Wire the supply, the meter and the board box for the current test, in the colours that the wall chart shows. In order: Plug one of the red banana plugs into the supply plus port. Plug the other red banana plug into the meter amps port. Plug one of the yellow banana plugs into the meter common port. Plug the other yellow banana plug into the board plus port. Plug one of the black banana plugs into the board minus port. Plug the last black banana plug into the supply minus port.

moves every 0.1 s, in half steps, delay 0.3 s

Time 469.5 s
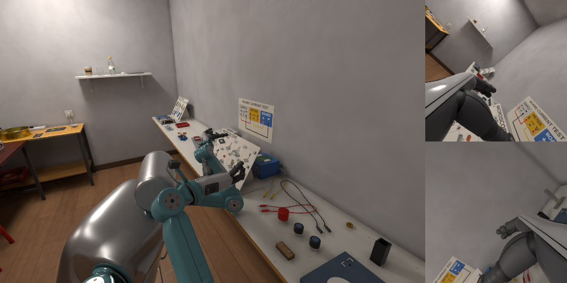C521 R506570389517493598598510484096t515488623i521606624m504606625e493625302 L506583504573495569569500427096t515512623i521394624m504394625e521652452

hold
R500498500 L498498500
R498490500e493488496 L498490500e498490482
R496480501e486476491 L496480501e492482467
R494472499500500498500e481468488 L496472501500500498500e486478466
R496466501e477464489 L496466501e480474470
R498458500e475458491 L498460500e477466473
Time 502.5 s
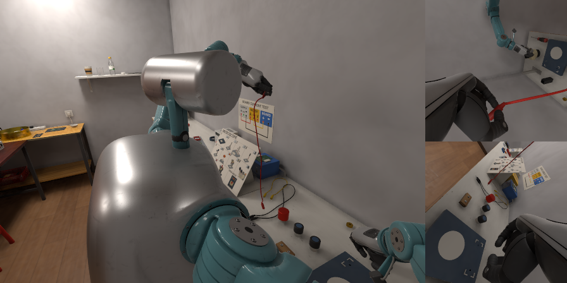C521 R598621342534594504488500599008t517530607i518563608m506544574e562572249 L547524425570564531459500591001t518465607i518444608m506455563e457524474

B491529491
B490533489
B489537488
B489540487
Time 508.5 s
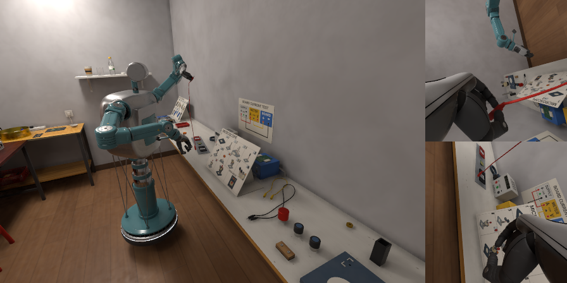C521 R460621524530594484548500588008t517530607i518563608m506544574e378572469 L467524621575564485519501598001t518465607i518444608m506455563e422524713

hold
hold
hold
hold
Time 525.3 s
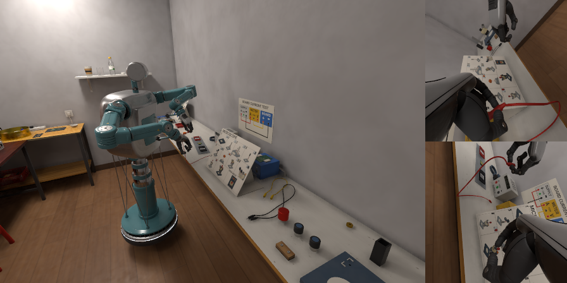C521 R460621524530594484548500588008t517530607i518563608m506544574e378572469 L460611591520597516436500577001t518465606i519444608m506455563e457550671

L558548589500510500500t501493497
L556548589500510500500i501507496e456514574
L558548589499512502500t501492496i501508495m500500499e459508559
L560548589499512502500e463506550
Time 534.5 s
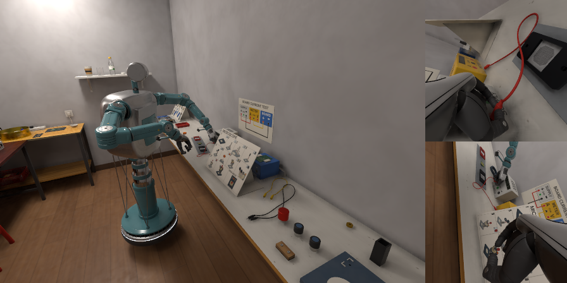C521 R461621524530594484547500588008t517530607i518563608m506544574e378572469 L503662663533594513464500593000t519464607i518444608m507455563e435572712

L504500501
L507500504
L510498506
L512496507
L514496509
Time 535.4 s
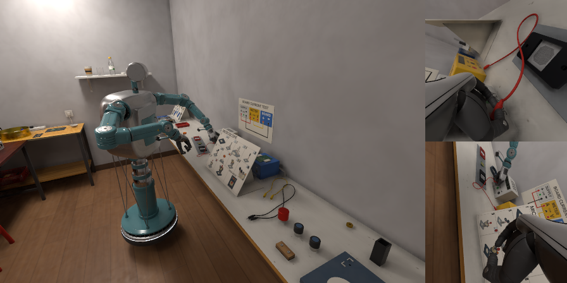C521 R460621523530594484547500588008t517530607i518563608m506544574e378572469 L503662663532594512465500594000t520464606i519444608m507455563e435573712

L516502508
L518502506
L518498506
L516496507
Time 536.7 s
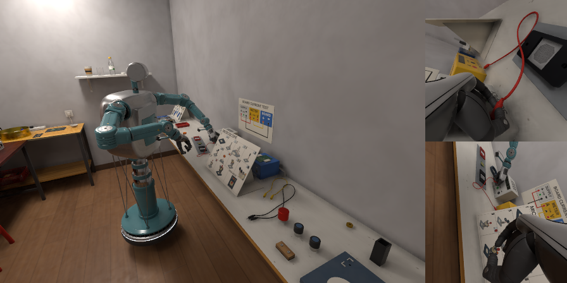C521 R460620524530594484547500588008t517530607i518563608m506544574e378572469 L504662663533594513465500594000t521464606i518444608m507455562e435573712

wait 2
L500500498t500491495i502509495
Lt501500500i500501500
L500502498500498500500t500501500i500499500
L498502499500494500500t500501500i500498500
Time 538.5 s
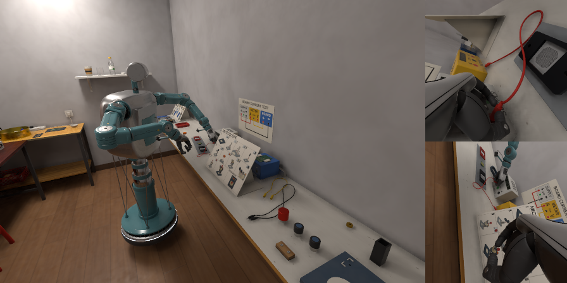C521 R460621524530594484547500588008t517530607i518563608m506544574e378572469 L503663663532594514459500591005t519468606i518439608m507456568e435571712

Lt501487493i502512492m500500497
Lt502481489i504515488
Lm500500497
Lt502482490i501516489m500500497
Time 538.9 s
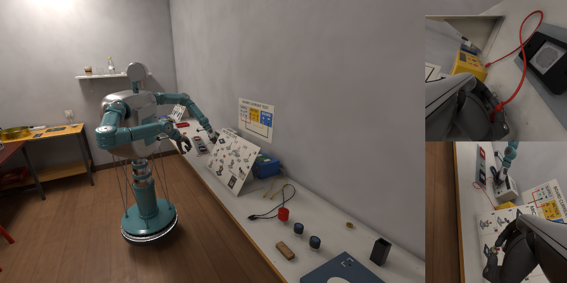C521 R460621524530594484547500588008t517530607i518563608m506544574e378572469 L503662662532594514459500591002t518468606i519445609m507457574e435571712

Lm500500497
Lm500500497
hold
L502498501m500500497
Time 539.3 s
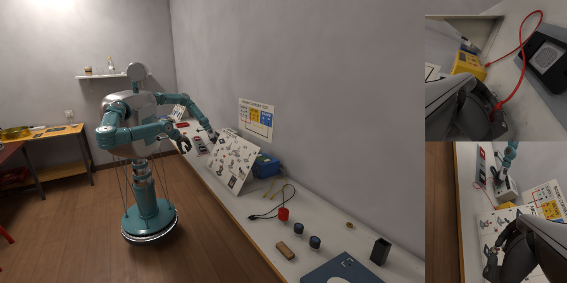C521 R460621524530594484547500588008t517530607i518563608m506544574e378572469 L503663663532594514459500591000t518465606i519445608m507457570e435571712

L503498503
L507498504m500500497
L510498508
L512496509e498504500
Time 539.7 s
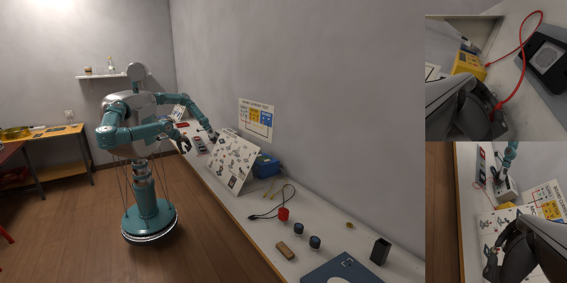C521 R460621524530594484547500588008t517530607i518563608m506544574e378572469 L503663663532594514459500591000t518465606i519445608m507456566e435571712

L515492511m500499499e495506503
L515492513e497506503
Le493504506
L515496511
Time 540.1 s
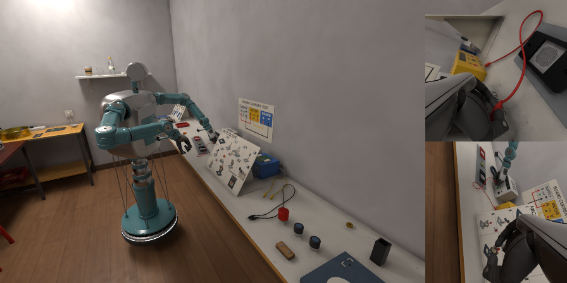C521 R460620523530594484547500588008t517530607i518563608m506544574e378572469 L503663663532594514460500592000t519465605i519445608m507456564e436571712

L515498511
L516500508
L518502506
L518500506
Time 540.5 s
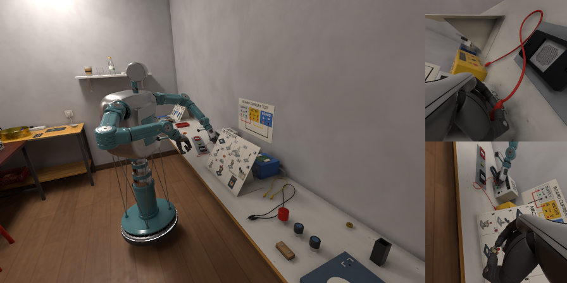C521 R460620523530594484547500588008t517530607i518563608m506544574e378572469 L503663663532594514460500592000t520465605i519445608m507456563e435573712

L516496507
L516494508
L517492510
L512494507
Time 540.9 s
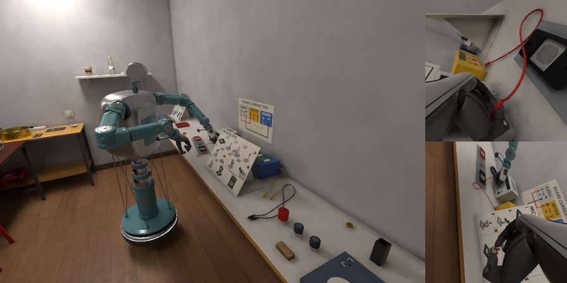C521 R460620523530594484547500588008t517530607i518563608m506544574e378572469 L504663663532594514460500592000t521465605i519445608m507456563e435573712

L505496503e497500503
L500498498e497504503
L495498497e493506506
L495500497500498500500
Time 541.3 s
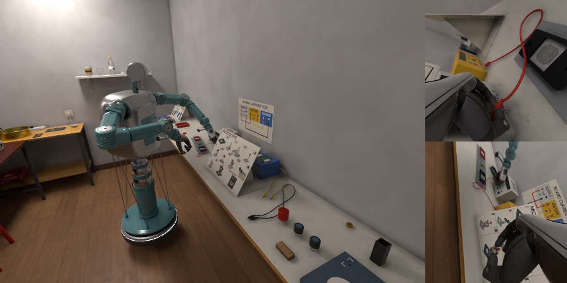C521 R460620523530594484547500588008t517530607i518563608m506544574e378572469 L504663663532594514460500592000t521465605i519445608m507456563e435573712

L497500497
hold
hold
L500498498t501487493i503513491
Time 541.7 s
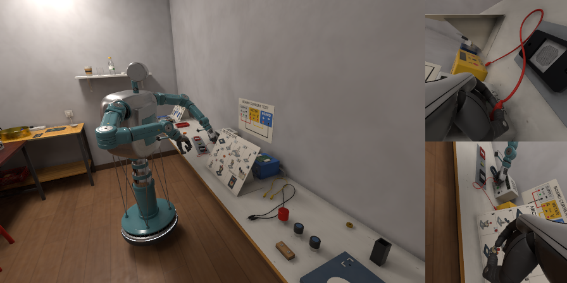C521 R461621524530594484547500588008t517530607i518563608m506544574e378572469 L503663663533593514459500591000t519465605i519445608m507456563e434574713

L498494499500502500500t500495498i501505498
L497478497t500501500i500499500
L494460493499500502500t500501500
L495442481497500507500t500502499i500498499
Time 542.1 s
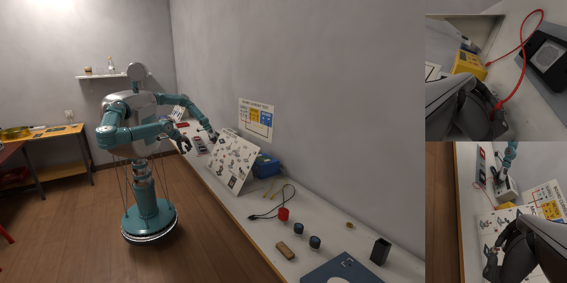C521 R461621524530594484547500588008t517530607i518563608m506544574e378572469 L503663663532594514459500591000t519465605i519445608m507456563e434574713

L495436468496500511500t500506500i499492500m500501504
L496430458493500514500t499504501m500500506
L496432456493500516500t499502501m500500506
L498444464495500514500m500500506
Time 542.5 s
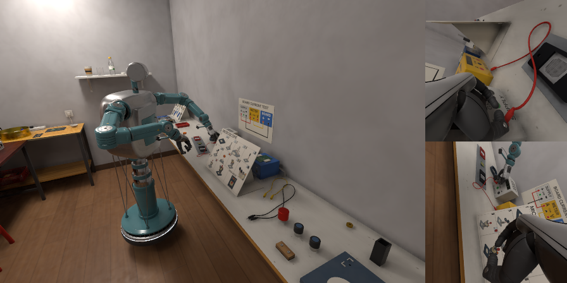C521 R460620524530594484547500588008t517530607i518563608m506544574e378572469 L502653660530595513460500591003t519467606i518443608m507456563e432571715

L499460471496500509500m500501505
L499480486497500507500
hold
L500500500
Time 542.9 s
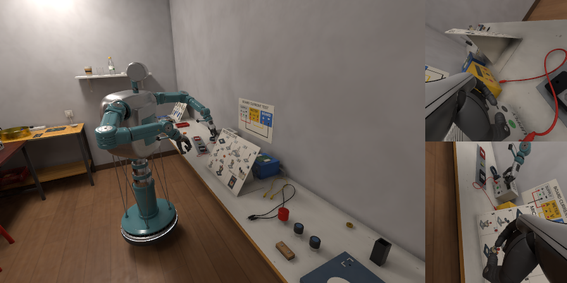C521 R460621523530594484547500588008t517530607i518563608m506544574e378572469 L501641652520598509459500591009t518470607i518436608m507456571e434566714

Li500500499m499499501
hold
L505506488500502498500
L517514469501510494500
L531524448502518489500e541512455
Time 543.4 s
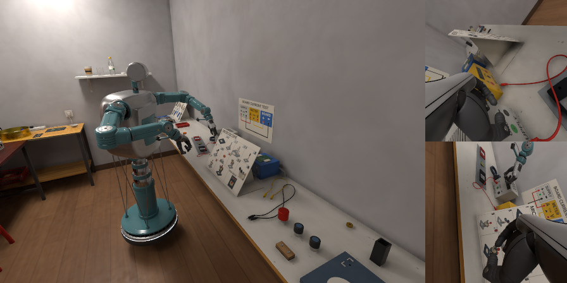C521 R460621524530594484547500588008t517530607i518563608m506544574e378572469 L501639651518598508459500591008t518470607i518436608m506457574e435565714

L542532426503524487500
L549538412505530485500
L552540408505532485500
L553540409504530483500
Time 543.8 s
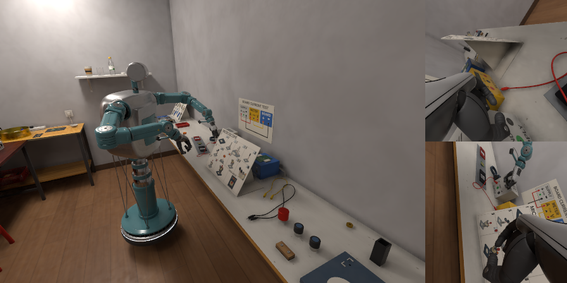C521 R460621524530594484547500588008t517530607i518563608m506544574e378572469 L506643643524597507468501595009t518470607i518436607m506456574e439567709

L551538412504530483500
L544534424505526485500
L533526441504520489500
L520516464502512491500
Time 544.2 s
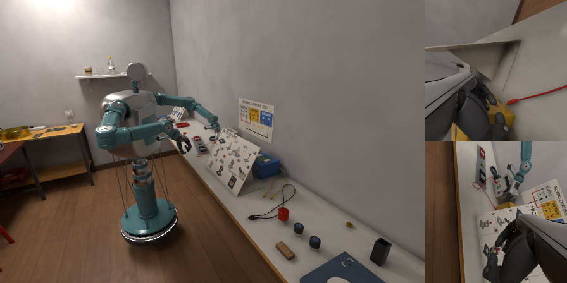C521 R460621524530594484547500588008t517530607i518563608m506544574e378572469 L515650626534594504487500599009t518470607i518436608m506456574e449576691

L509508486
L503502497
L500500500500500500500
L500500500
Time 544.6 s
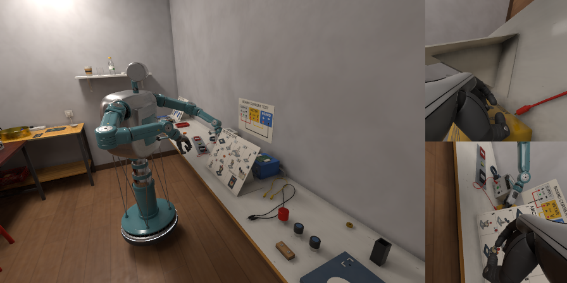C521 R460621524530594484547500588008t517530607i518563608m506544574e378572469 L523656612542591500503498600009t518470607i518436608m506456574e452585675

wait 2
L498526500
L499552502500502500500
L499568502
L499568502
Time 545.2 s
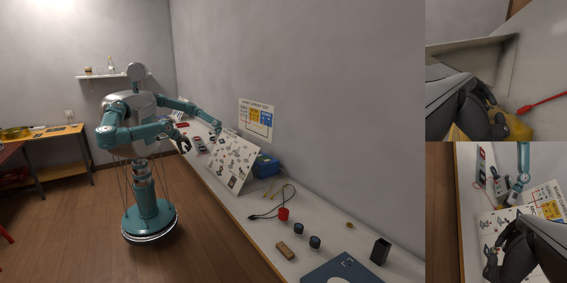C521 R460621524530594484547500588008t517530607i518563608m506544574e378572469 L523656612543591500503498600009t518470607i518436608m506456574e452585674

L498554500
L498532500
L500514500
hold
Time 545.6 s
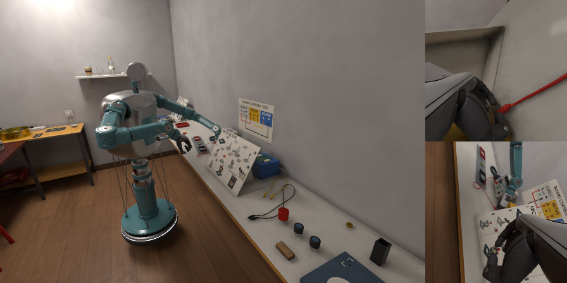C521 R460621524530594484547500588008t517530607i518563608m506544574e378572469 L523670613542591500504499600009t518470607i518436608m506456574e450593668

Li500500501
hold
hold
Lt500499500
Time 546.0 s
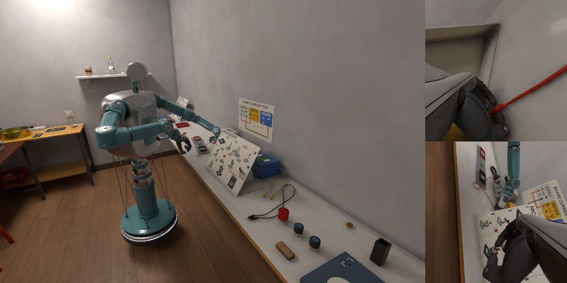C521 R460620524530594484547500588008t517530607i518563608m506544574e378572469 L523672613543591500504499600009t518470606i518436607m506456574e449596664

Lt500495500i500504501
hold
Li500504501
Lt500498500i501505500
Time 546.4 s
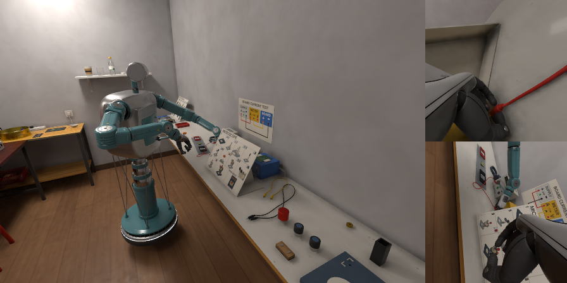C521 R460621524530594484547500588008t517530607i518563608m506544574e378572469 L523672613543591500504499600008t518470606i518437607m506456574e449596664

Lt499500500
Lt500502499i500501499
Lt500499498i500502499m500500497
Lt501497497i500503498
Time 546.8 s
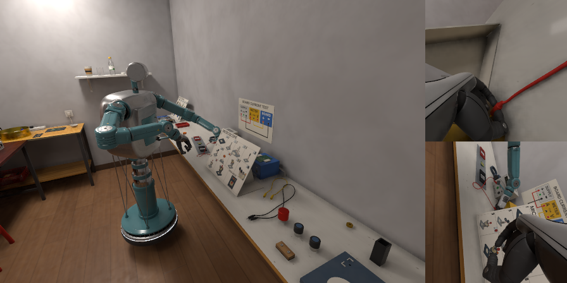C521 R460621524530594484547500588008t517530607i518563608m506544574e378572469 L523672612542591499504499600002t518465607i518440608m506456574e449596664

Lt501497499m500500497
Lt501497499i501504499m500500497
Lt500497500m500500497
Lm500500497
